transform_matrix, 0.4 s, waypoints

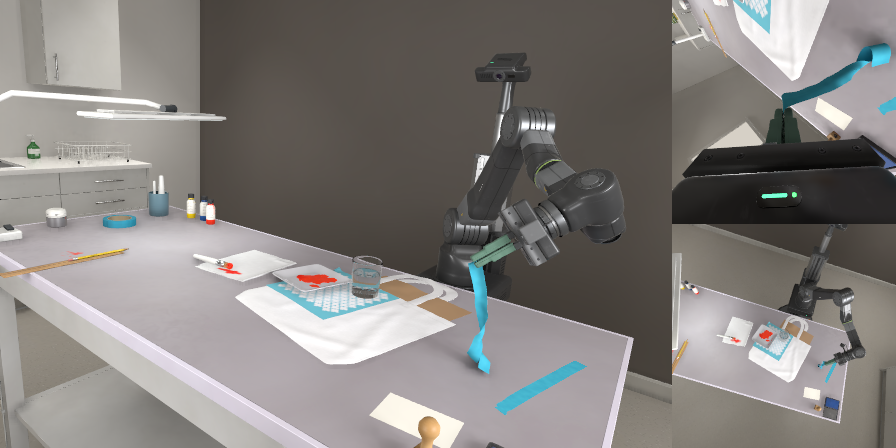R 668 247 216, 47 -66 -58, -6 64 -77, 2. Camera 1458 490 450, -79 -57 -23, -59 80 7
matrix: -0.882 -0.056 0.467 0.668 -0.392 0.637 -0.664 0.247 -0.260 -0.769 -0.584 0.216; gripper: 0.002

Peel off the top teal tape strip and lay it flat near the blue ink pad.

matrix: -0.882 -0.055 0.468 0.687 -0.392 0.637 -0.663 0.228 -0.262 -0.769 -0.584 0.185; gripper: 0.000
